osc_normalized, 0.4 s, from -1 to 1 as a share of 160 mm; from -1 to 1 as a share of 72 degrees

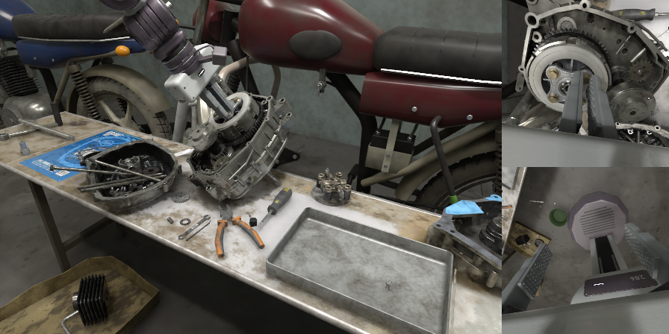R 306 43 493, 0 0 -100, 0 -100 0, 104. L 430 661 182, 59 10 -80, -66 -51 -55, 9. Camera 287 14 406, 25 85 -47, 96 -29 0

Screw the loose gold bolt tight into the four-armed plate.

[0.000, 0.000, 0.000, 0.000, 0.000, 0.000, -1.00, -0.002, -0.003, 0.007, -0.099, -0.016, 0.129, 0.54]
